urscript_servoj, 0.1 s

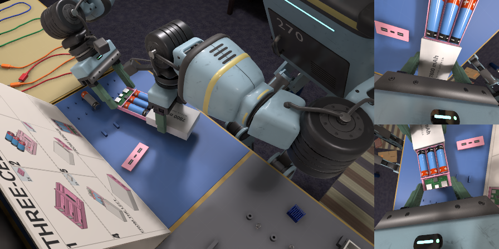R joints 119 37 -92 74 -56 82 -87, 565 -165 55, -27 51 -82, 87 49 1, 68. L joints 119 5 -87 85 87 -92 19, 497 -43 51, 0 0 -100, -87 -49 0, 74. Torso joints 332. Camera 731 326 595, -37 -48 -80, -82 57 4
servoj([2.0849, 0.6523, -1.6099, 1.2939, -0.9736, 1.4236, -1.5133]) # right
rq_move(98) # right
servoj([2.0843, 0.0941, -1.5218, 1.4829, 1.5151, -1.6109, 0.3317]) # left
rq_move(84) # left
set_torso([0.332])

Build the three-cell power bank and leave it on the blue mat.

servoj([2.0829, 0.6486, -1.6081, 1.3098, -0.9746, 1.4124, -1.4973]) # right
rq_move(115) # right
rq_move(102) # left
